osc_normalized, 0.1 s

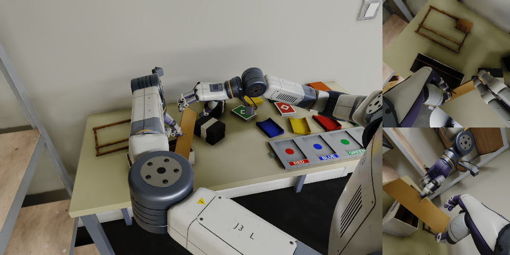R 592 -252 170, 60 9 -80, 62 58 53, 69, tips 15 5 124, 24 89 125, 7 89 125, -10 41 66, -22 39 59. L 592 -152 141, -54 -43 -72, -75 -14 64, 0, tips 15 -39 125, 16 -52 126, 6 -44 66, -10 -41 60, -21 -41 54. Base. Camera 241 364 671, 39 -67 -63, -88 -48 -3

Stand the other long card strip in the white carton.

[-0.012, -0.001, 0.015, 0.000, 0.000, 0.000, -0.43, 0.000, 0.000, 0.000, 0.000, 0.000, 0.000, 0.000, 0.000, 0.000, 0.000, 0.000, 0.000, 0.000, 0.000, 0.000, 0.021, 0.018, 0.003, 0.028, -0.079, -0.068, 1.00, 0.000, 0.000, 0.000, 0.000, 0.000, 0.000, 0.000, 0.000, 0.000, 0.000, 0.000, 0.000, 0.000, 0.000, 0.000, 0.000, 0.000, 0.000]
